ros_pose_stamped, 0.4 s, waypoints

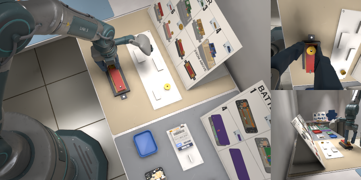R 506 163 55, 11 -4 -99, 94 -33 11, 35. Camera 380 -287 1033, 14 30 -94, 88 -47 -2
pose: {position: {x: 0.5062, y: 0.1627, z: 0.0549}, orientation: {x: 0.814, y: 0.577, z: 0.030, w: 0.049}}
gripper: {position: 0.0354}

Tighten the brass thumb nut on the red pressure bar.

pose: {position: {x: 0.5091, y: 0.1707, z: 0.0547}, orientation: {x: 0.595, y: 0.802, z: 0.042, w: 0.034}}
